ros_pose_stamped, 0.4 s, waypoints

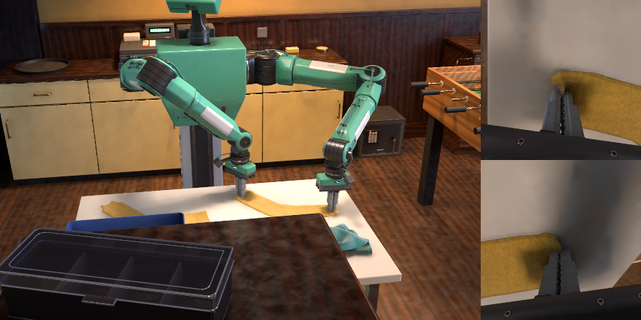R 387 98 14, 1 1 -100, -82 -58 -2, 2. L 547 383 14, 1 -3 -100, 1 -100 3, 3. Base. Camera 2131 -178 954, -90 14 -42, 16 99 -1
right_pose: {position: {x: 0.3867, y: 0.0975, z: 0.0140}, orientation: {x: -0.888, y: 0.460, z: -0.002, w: 0.009}}
right_gripper: {position: 0.0024}
left_pose: {position: {x: 0.5470, y: 0.3826, z: 0.0141}, orientation: {x: 1.000, y: 0.003, z: 0.004, w: 0.014}}
left_gripper: {position: 0.0027}
base: {forward: 0.0000, left: 0.0000, turn_left: 0.000}

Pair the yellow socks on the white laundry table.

right_pose: {position: {x: 0.3920, y: 0.0938, z: 0.0282}, orientation: {x: -0.887, y: 0.462, z: 0.000, w: 0.008}}
right_gripper: {position: 0.0047}
left_pose: {position: {x: 0.5513, y: 0.3782, z: 0.0275}, orientation: {x: 1.000, y: 0.005, z: 0.000, w: 0.016}}
left_gripper: {position: 0.0048}
base: {forward: -0.0002, left: -0.0001, turn_left: 0.000}
